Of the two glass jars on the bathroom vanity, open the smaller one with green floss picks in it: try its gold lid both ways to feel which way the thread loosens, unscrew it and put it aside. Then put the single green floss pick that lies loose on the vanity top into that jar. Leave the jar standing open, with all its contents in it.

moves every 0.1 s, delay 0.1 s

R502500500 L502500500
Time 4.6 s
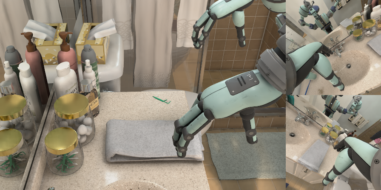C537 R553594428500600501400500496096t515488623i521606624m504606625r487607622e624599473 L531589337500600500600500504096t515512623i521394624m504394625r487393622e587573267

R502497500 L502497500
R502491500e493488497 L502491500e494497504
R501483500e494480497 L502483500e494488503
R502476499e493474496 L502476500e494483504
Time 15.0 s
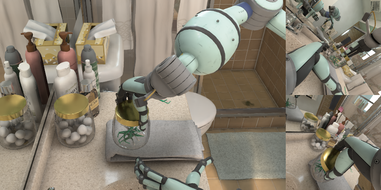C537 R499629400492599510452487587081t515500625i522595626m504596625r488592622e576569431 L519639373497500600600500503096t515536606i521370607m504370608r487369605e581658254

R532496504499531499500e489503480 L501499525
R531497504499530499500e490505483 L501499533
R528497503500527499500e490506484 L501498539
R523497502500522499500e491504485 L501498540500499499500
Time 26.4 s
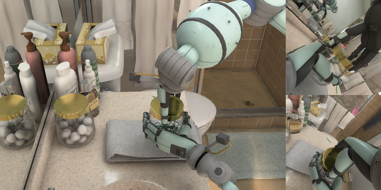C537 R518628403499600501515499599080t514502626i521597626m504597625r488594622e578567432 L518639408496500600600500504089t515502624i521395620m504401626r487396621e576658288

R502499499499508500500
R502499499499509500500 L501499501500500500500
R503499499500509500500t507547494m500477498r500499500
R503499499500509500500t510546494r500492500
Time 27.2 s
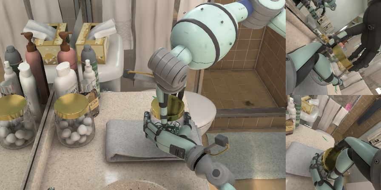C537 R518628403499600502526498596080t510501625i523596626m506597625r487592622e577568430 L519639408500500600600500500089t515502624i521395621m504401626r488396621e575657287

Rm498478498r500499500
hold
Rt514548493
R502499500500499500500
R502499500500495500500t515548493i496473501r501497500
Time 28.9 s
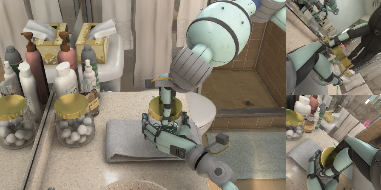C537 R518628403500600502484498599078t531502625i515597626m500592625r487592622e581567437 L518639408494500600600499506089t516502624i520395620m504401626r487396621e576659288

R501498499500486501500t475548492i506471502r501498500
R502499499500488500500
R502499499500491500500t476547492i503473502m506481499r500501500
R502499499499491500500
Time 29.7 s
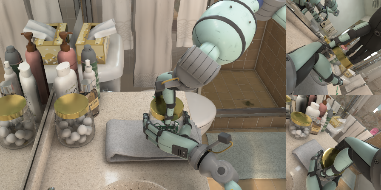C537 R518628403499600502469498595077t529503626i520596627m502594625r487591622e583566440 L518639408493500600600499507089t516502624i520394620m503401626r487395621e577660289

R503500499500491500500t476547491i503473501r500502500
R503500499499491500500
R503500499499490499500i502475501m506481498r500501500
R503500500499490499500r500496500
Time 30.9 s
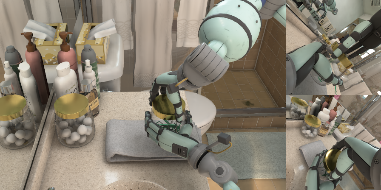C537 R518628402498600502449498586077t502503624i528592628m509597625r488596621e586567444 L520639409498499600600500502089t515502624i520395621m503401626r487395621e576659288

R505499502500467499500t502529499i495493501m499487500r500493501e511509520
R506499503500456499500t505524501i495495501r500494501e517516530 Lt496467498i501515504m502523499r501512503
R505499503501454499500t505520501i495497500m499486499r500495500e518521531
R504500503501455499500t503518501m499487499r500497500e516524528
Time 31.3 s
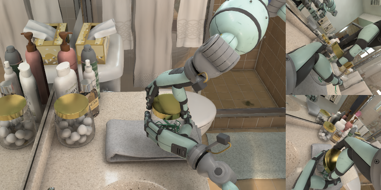C537 R519628402499600502410499543080t509501625i525594627m508596626r487594622e596572457 L520639409498500600600500502089t515502624i521394621m504401626r487395621e576658288

R503500503500455499500t502517501i497497500m499489499r501498500e514525524
R502499503500458500500t500516501m499489500r501497500
R502500503500460500500i498498501r501498500 L501499498
R502499504500461500500t497515501m500490500
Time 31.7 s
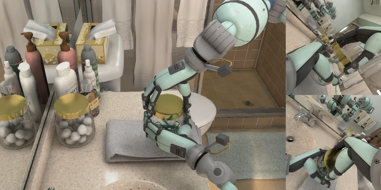C537 R520628402500600502401500486080t514500625i524594627m507596626r487592622e603580466 L519639409498500600600500502089t514502624i521394621m504401626r487395621e576658288

R502499504500462500500t497514501i498498501m500491500
R501500503500463501500e488519499
R500500503500463500500i498495501r501499500e480526496
R500500504500461500500e472530491
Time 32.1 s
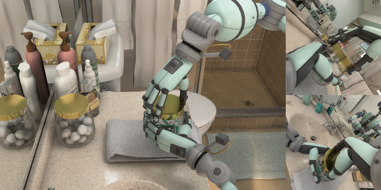C537 R520627403500600503430502429082t516499625i523598627m506595626r487592622e603591470 L519639409498500600600499502089t514502624i521394621m503401626r487395621e575658288

R500500504499458500500
R501501503499456499500
R500500502500455499500
R500500502500454499500
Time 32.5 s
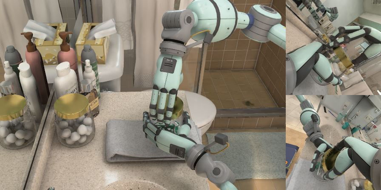C537 R520627404499600502488502401082t516499625i523597627m506595626r488592622e592597464 L519639409498500600600499502089t515502624i521394620m503401626r487395621e575657288

R500500501500462499500t497508501i499497501m500495500
R501501501499481500500t500501500i500499500m500499500r500499500
R501500501499494500500t500499500i500499500m500501500r500501500
Ri500499500
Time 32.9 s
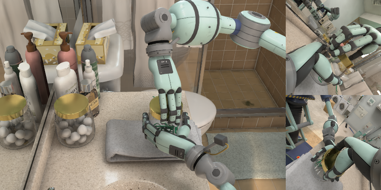C537 R520627404499600501523501403084t518498625i523599626m506596626r488592622e586597459 L518639408498500600600498502089t515502624i521394620m503401626r487395621e575657288

Rt498500500i499500500m500501500r500502500
R501501501t498500500i499501500m500502500r500502500
Rt497498500i499502499m500504500r500504500
Rm500503500
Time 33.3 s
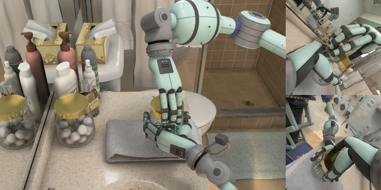C537 R520627404499600501524501403088t518496625i524600626m506597626r488594622e585597458 L519639409499499600600499501089t515502624i521394620m504401626r487395621e575658288

hold
Rt499500500i499500500
hold
Rt500501500
hold
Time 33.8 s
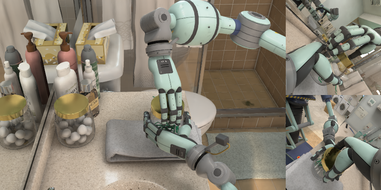C537 R519627404499600501523501403092t516494625i523602625m506600626r488597622e585598458 L519639408498499600600499502089t515502624i521394620m504401626r487395621e576658288

Rt500501500
Ri500498500
hold
Rt501500500
Ri500498501
Ri500496501
Ri499494501
Ri499493501
Ri499493501
Ri499492502 Lt498467498i500516504
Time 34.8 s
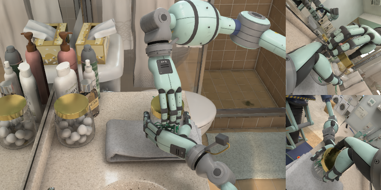C537 R520627404499600501523501403089t517494625i523596626m506600626r488597622e585598458 L519639409498500600600499502089t515502624i521394621m504401626r487395621e575658288

hold
Ri499491502
Ri499490502
hold
Rt499502500
hold
Rt499503501i499491501
Rt500503501i499492501
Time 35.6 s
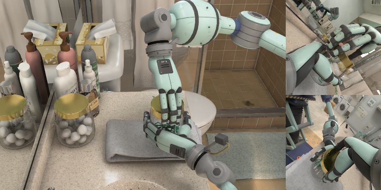C537 R520627404499600501523501403088t516493624i523594627m506600626r488597622e585598458 L519639409499500600600499501088t516502624i521395621m503401626r487396622e575657288

Rt500504501
Rt500506501i500494501
Rt501506501
hold
Ri499493501
hold
hold
Rt500503500
Ri499492501
hold
hold
Lt496467498
Ri498492501
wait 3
Ri499492501
hold
hold
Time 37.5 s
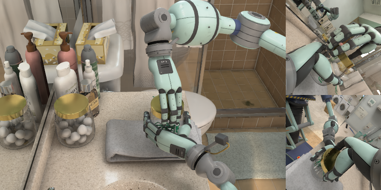C537 R520627404499600501523501403086t516496624i522594627m506600626r488597622e585598458 L519639409499500600600499501089t516502624i521395621m503401626r487396622e575657288

R502499501501510500500e498498497
R502499500500529501500
R502498500500543501500
R502498501499547501500e520497515
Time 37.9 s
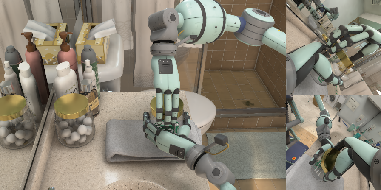C537 R520627404499600502495502400086t516496624i523593627m506600626r488597622e589597462 L519639409499500600600499501089t516502624i521395621m503401626r487396622e575657288

R502497500499546501500
R501497499499543501500e513491507
R501497499499541502500
R501497499499540502500
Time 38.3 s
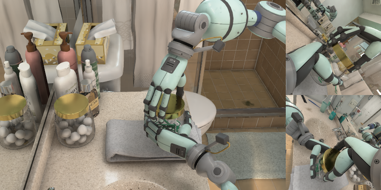C537 R520627403500600502434502425086t516496624i523593627m506600626r488597622e600595469 L519639409499500600600500501089t516502624i521395621m503401626r487396622e575657288

R502497499499540501500t501503501
R502497499499540501500
R501497498499540501500e484485486
R501497498499537501500t500502501i498502500m498500499r500499500
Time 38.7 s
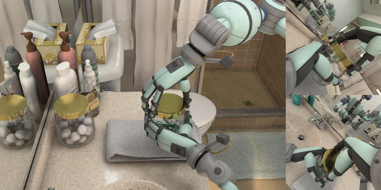C537 R519627403500600501401500483086t516495624i523592627m506600626r488597622e601589468 L519639409499500600600500501089t515502624i521395621m504401627r488396622e575657288

R501497499500523502500t499501500i498506498m498497499r500496500
R502497500t499500500i499507498m498496499
Rt500499500i499505499m499495500r500496500
Rm500494501r500496500
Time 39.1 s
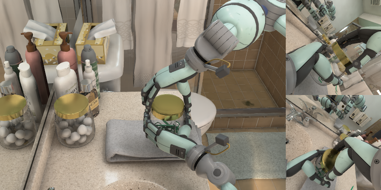C537 R519626403499600502400499504087t515496625i521599626m504597625r488593622e599587466 L519639408498500600600500502089t515502624i521395621m504401627r487396622e575658288

Rt500503500i500498500m500499500r500499500
Rt500511501i500493501m500497500r500501500
Rt500517501i500490501m500496500
R502500500500496500500t500517501i500491501m500494500
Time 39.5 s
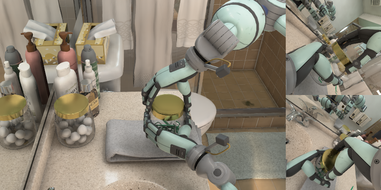C537 R519626403499600502400499503083t515499625i521597626m504596625r488592622e599587466 L519639408498499600600500502089t515502624i521395621m504401626r487396622e576658288

R503499500500481499500i500491501m500492500r500499500
R503499501500466499500
R503499502500460499500
R503500502500461500500e495508499
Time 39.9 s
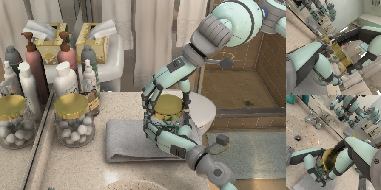C537 R519626403500600502405500469081t516500625i521596626m504596625r488592622e602590469 L519639408498499600600500502089t515502624i521395621m504401626r487396622e576658288

R502500501500461500500
R502500501501461500500e480514491
R502500501501460500500e472523487
R502501502501457499500t497516501
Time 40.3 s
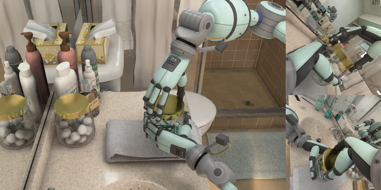C537 R520626403499600502439501421081t517500625i521596626m504595625r488592622e601595470 L519639408498500600600500502089t515502624i521395621m504401626r487396622e576658288

R502501502501453499500
R502500501501452499500
R502500500501454499500
R502499500501469499500t496515500m501492500
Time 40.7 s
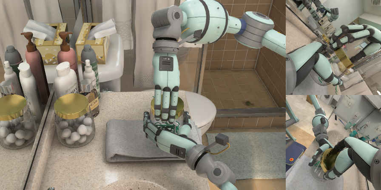C537 R520626404499600501505501400081t517500625i521596626m504596625r488592622e590600463 L519639409498500600600499502089t515502624i521395621m504401626r487396622e576658288

R502498500e483496482
R503496501501498500500
R503494501
hold
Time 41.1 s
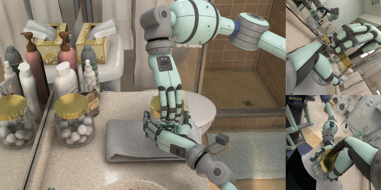C537 R520625404499600501523501403081t516500625i521596626m504596625r488592622e584599458 L519638409498499600600500502089t516502624i521395621m504401627r487396622e576658288

hold
hold
hold
hold
R503495500
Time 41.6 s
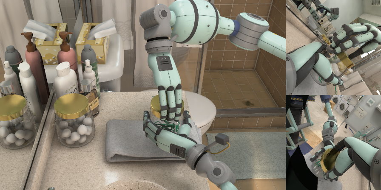C537 R519625404500600501523501403081t516500625i522596626m504596625r488592622e584598458 L519638409498499600600499502089t516502624i521395621m504401627r487396622e575658288

R503494499
R502492499
R502491500
R503501500 L502499499500500500500
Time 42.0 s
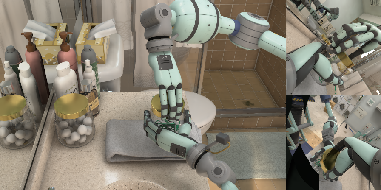C537 R520624404500600502523502403081t516500625i522596626m504596625r488592622e584598458 L519638409498499600600500502089t517502624i521395621m504401627r488396622e575657288

hold
R502500500 Lt494467498i500516504r502511502
hold
hold
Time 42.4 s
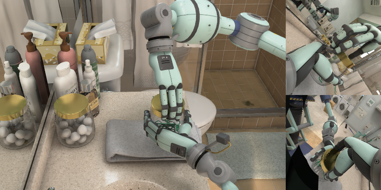C537 R520624404499600502523502403081t515500625i522596626m504596625r488592622e584598458 L519638408498499600600500502089t516502624i521395621m504401627r488396621e575658288

hold
Rt499510501i499494501m500494500
Rt500502500i500499500m500499500
Rt500499500i500501500m500501500r500501500
hold
Rt500499500i500501500m500501500r500502500
Rm500501500r500502500 L502499500
Rt500496500i500503500m500504500r500504500
Rt500494500i500505499m500505500r500507500
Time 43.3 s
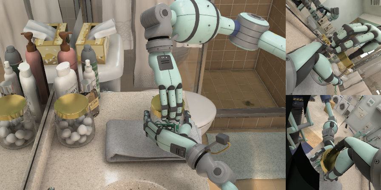C537 R520624404499600502523502403086t515498625i522599626m504598625r488594622e584598458 L519638409498499600600500502089t515502624i522395621m504401626r488396621e575658288

Rm500504500r500508500
Rt500497500i499502500r500506500
R502499499500506500500i499500500
R502499499500524501500
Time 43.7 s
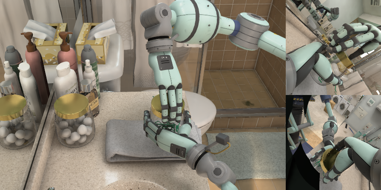C537 R520624404500600502519502402096t515491624i521603625m504603625r488602622e585599458 L519638408498499600600500502089t515502624i522395621m504401626r488395621e575658288

R502499500499540501500
R503498500499546502500e521498517
R502498500499546502500
R501498499499544501500
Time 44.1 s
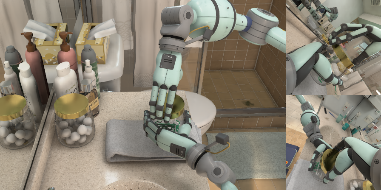C537 R520624404499600502464502407095t515492624i521601626m504603625r488603622e594598466 L519638409499499600600499501089t515502624i521395621m504401626r488395621e575658288

R501499498499541501500i500503499
R501499498499540501500
R501499499499540501500i500504499e495490495
R502499499499541501500i500503499
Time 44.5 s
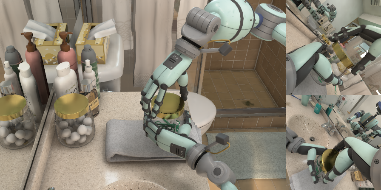C537 R519625403499600502415500447095t515492624i521601626m504603625r488603622e601597470 L519638409499499600600500501089t515502624i522395621m504401626r488395621e575658288

R502498498499541501500 Lt497467498r501512503
R501499498499543500500i500499500
R500499498500545500500i500499500e471485476
R500499499500547501500
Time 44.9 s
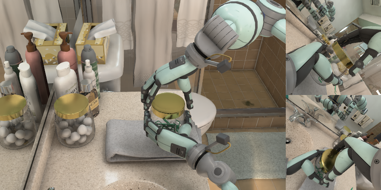C537 R519625403500600501402500518096t515492624i521602625m504603625r488603622e595590465 L519638409498499600600500502089t515502624i521395621m504401626r488395621e575658288

R500498499500547501500e466484466
R501499499499546501500
R501500499499546500500e471478460
R501501500500546500500e477465454
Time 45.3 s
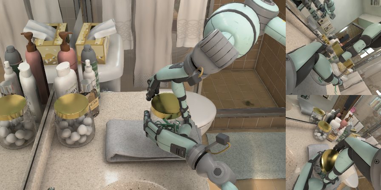C537 R518625403499600501430499572096t515492624i521602625m504603625r488603622e587585456 L519638408498499600600500502089t515502624i521395621m504401626r488395621e575658288

R501498501500547501500e483459450
R502498501500547501500e484467449
R502497501500547501500e482481451
R501498501500537501500t500504500i500495500m500497500r500498500
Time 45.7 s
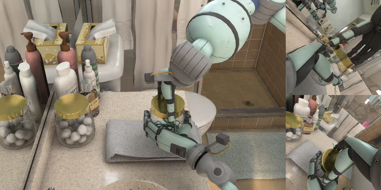C537 R518625404500600502495498600096t515492624i521602625m504603625r488603622e581568438 L519638408498499600600500502089t515502624i521395621m504401626r488395621e575658288

R501500501500519501500t500506500i500494500m500495500r500496500
Rt500506500i500494500
Rt500505500i500494500m500495500r500496500
Rt499506500i500499500m500495500r500496500
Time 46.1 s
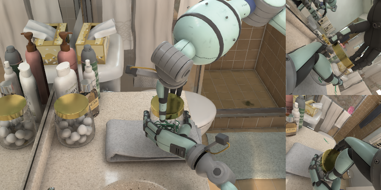C537 R518625404499600502521498598084t516498624i521596625m504598625r488598622e578566431 L519638409498499600600500502089t515502624i521395621m504401626r488395621e575658288

Rt499501500m500495500r500496500
Rt500504501i500496501m500499500r500495500
Rt500512501i500491501m500498500r500494500
Rt501521501i500487501m500495500
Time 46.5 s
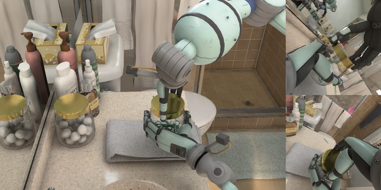C537 R518625404499600502521498598083t515498624i521595625m504596625r488593622e578566431 L519638408498499600600500502089t515502624i521395621m504401626r488395621e575658288

Rt501524500i499486501m500494500
R503499499500491500500m500493500r500498500
R502499499500471500500t500522500i499486501r500497500e504499506
R502498499500457499500
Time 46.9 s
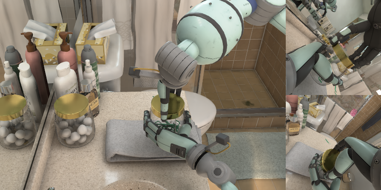C537 R518625404499600502509498600080t517501625i521595625m504596625r487591622e579566432 L519638408498499600600500502089t515502624i521395621m504401626r488395621e575658288

R504498499500452499500
R504498499500451499500e515508529
R503499499501451499500e516511530
R503499499501452500500
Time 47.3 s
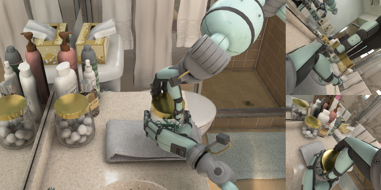C537 R518625403500600501440499580080t517500624i521595625m504596625r487590622e588566445 L519638409498499600600500502089t515502624i521395621m504401627r488395621e575658288

R503499500500453500500t497522500
R503499501500453499500e516523528 Lt498467498i499516503
R503499501501455500500
R503499501500457500500
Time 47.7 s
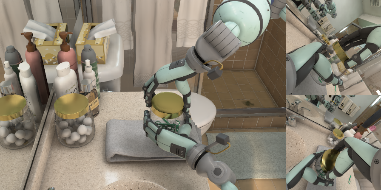C537 R519624403500600502402499520080t515500624i521594625m504596625r487590622e599574460 L519638409498499600600500502089t515502624i521395621m504401627r488395621e576658288

R503500501500459499500
R502500502500461499500e499516506
R502500502500463499500
R502500502500464499500e487516498
